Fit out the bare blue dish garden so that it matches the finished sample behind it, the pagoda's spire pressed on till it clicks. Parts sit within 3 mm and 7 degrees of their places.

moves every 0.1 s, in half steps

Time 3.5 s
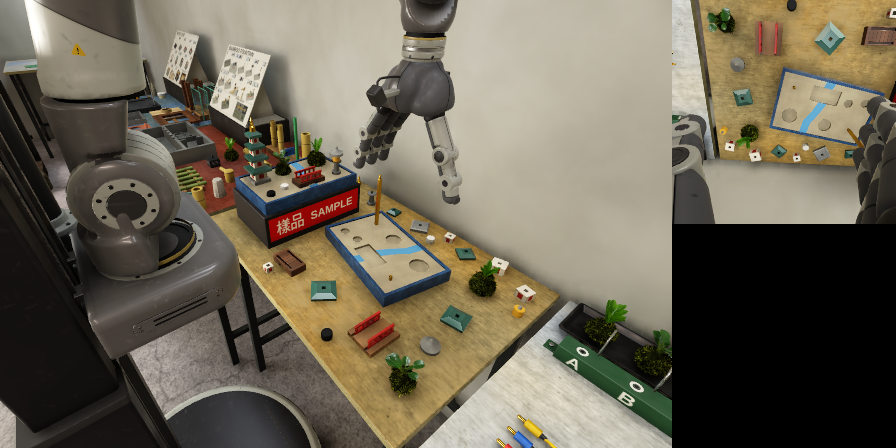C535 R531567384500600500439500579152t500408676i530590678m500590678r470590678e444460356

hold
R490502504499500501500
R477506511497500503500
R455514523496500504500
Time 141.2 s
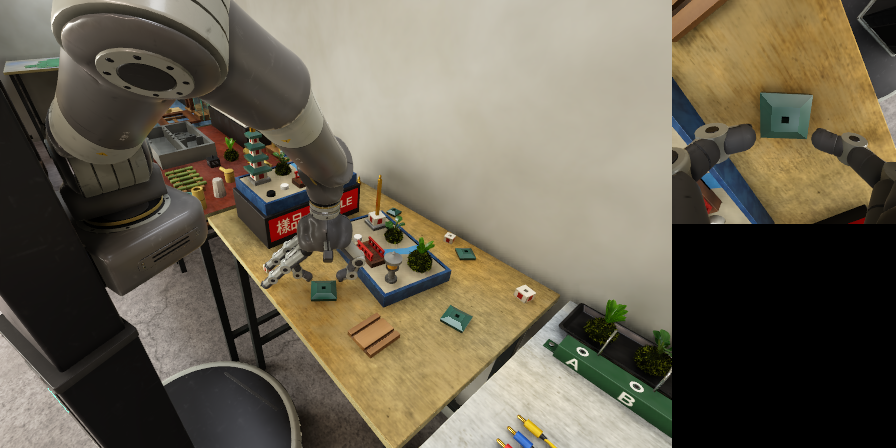C535 R494638392497600500400497496052t500461661i530625656m500537664r470625657e469505321

R497520497499500501500e513490524
hold
hold
R499512501e509500508
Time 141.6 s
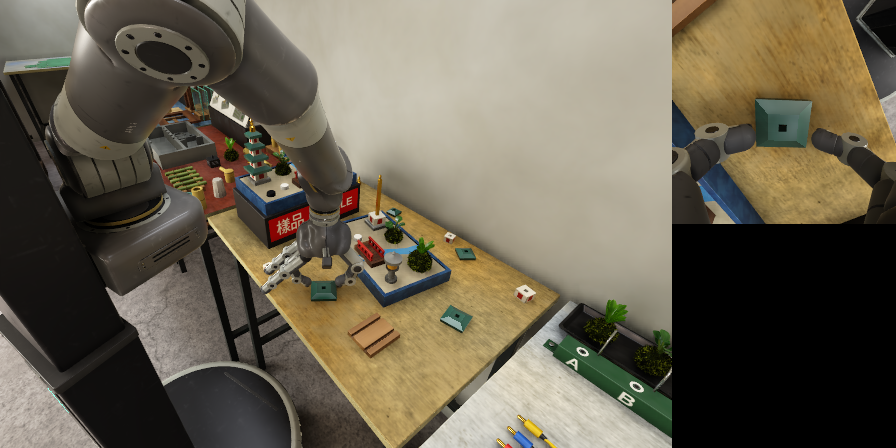C535 R493641392497600500400497496052t500461661i530625656m500537664r470625657e471504324

R499524501e516502518
R500522503e514500517
R500514500t500505496m500496496e510496516
R501508499t500506496m500495496
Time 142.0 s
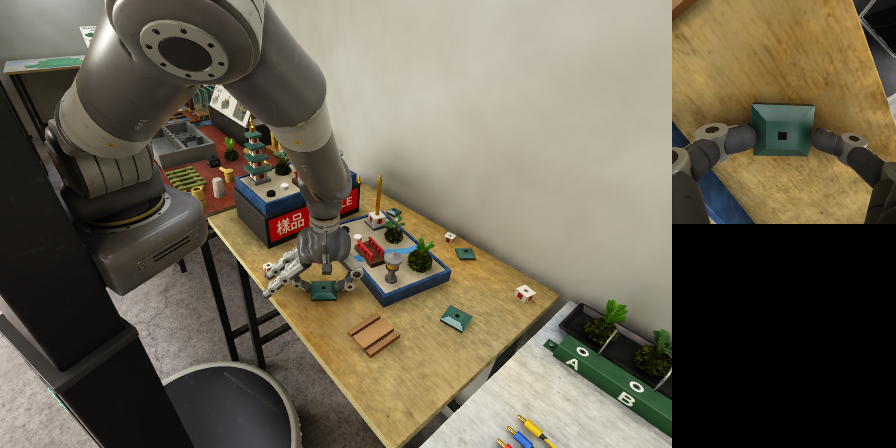C535 R493645392497600500400497496050t500462661i530625656m500536663r470625657e474504328

R500504500t500500498
Rt500499500i500499501m500498500r500499501
Rt500502500i500495505m500494499r500495504
Ri500493506m500494499r500493506
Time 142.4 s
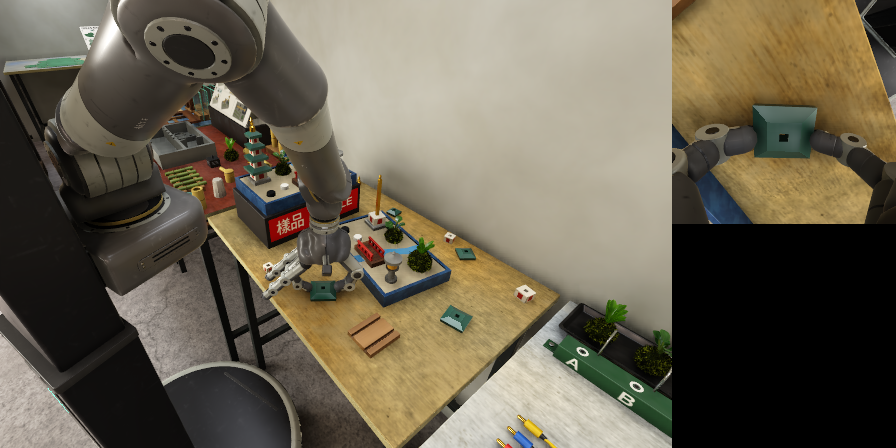C535 R493646392497600500400497496048t500463659i530624658m500534661r470623658e474504328

Rt500505499i500493506m500493498r500492506
Ri500493506m500492497r500492506
Rt500506499i500492506m500491497r500492506
R500498500t500506498m500490496r500492505
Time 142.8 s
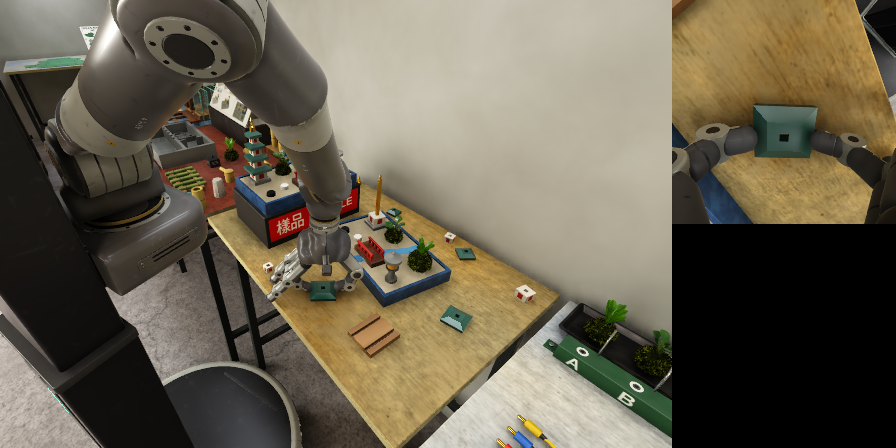C535 R493646392497600500400497496048t500463659i530615666m500535661r470613666e474504328

R500490500t500507498i500496503m500489496r500492505
R501474501i500495503m500488496r500492505e484468516
R506450511500496500500t500508497i500495503r500492505e472446526
R514428525500490500500r500492505e468448521
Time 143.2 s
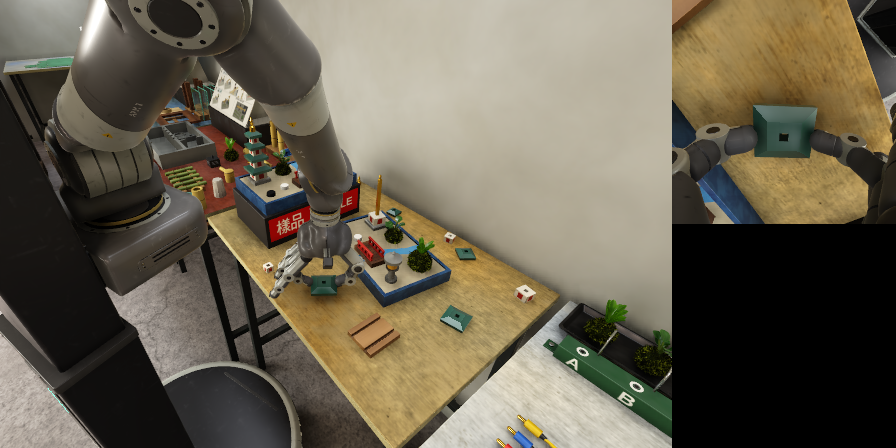C535 R494640393497600500400497495048t500463660i530607670m500534661r470603672e471498332

R528422548500480500500i500495503r500494503e482466521
R541426569500472500500i500494503e501484530
R547430583500470500500e517494540
R550434589500472500500i500496502r500497501e526500542
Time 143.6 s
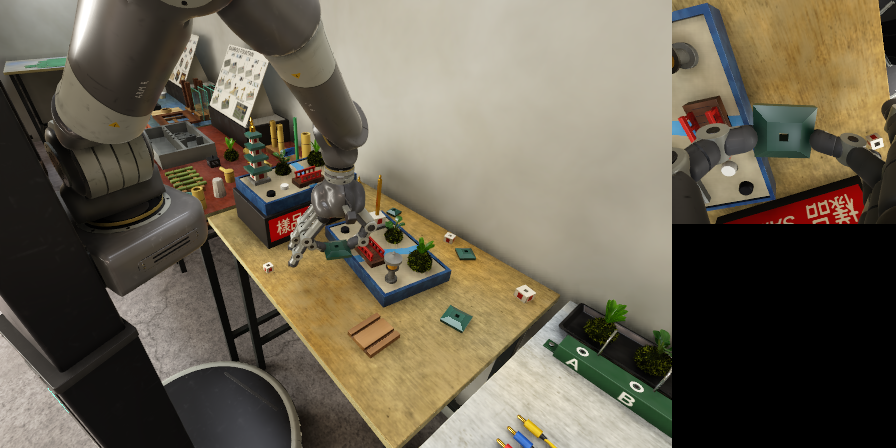C535 R502623407497600499403497476048t500463660i530601673m500534661r470597675e470492338

R551436588500474500500i500495502e530502547
R550436586500478500500e531510542
R550434586501482499500e531512545
R551434585501486499500i500497501e528508551
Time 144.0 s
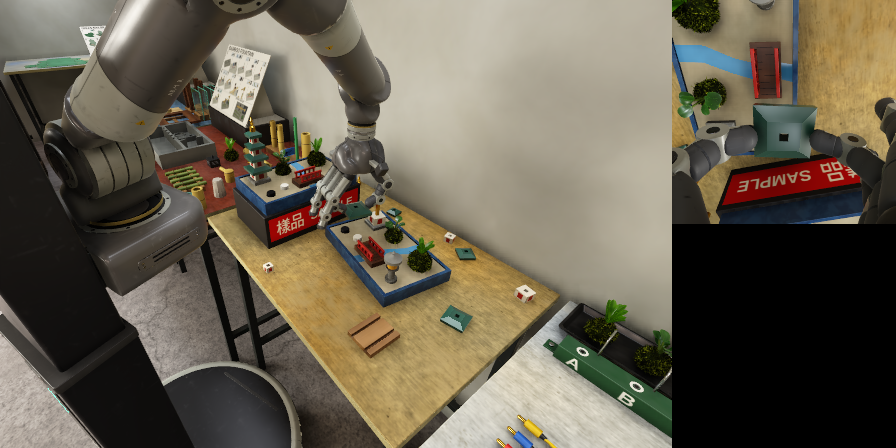C535 R514608426497600498409497460048t500463660i530596675m500534661r470595676e477494348

R550434583500492500500
R547436581500494500500
R541446572
R535460561
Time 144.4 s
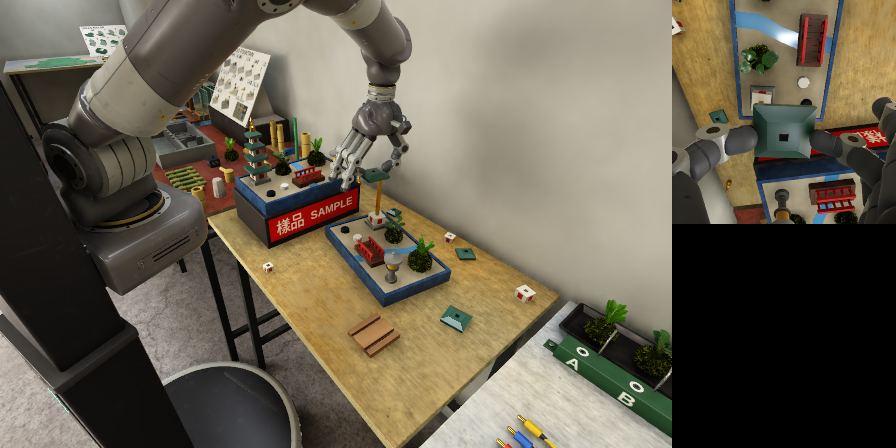C535 R524594443497600498411496455048t500463660i530594676m500534661r470595676e482494362

R527488547
R518514532e521524524
R510526516
R504526504501498499500
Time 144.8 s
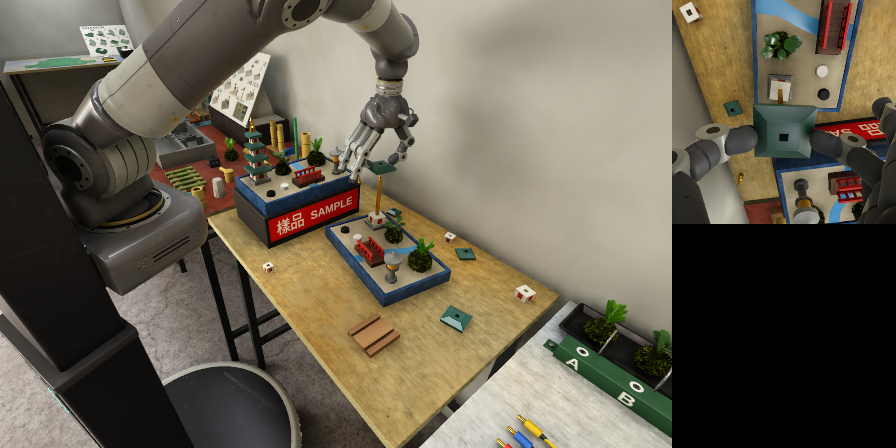C535 R529596451497600498411497455048t500463660i530594676m500534661r470595676e486499369

R500514500
hold
hold
R500508500
